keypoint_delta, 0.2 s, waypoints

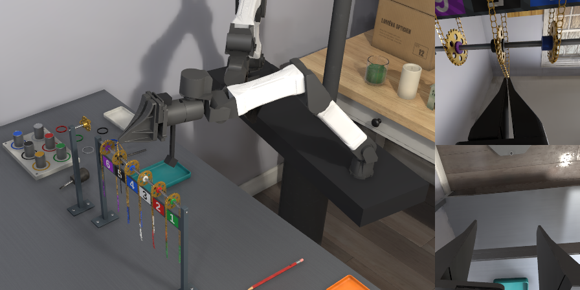R 119 1029 1656, -3 100 -3, 50 -1 -87, 75. L -188 836 1221, -84 -9 -53, 54 -1 -84, 1. Camera 1982, 2 57 82, 100 -3 0

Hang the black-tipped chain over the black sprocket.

R500500500 L478515489505500495508500487
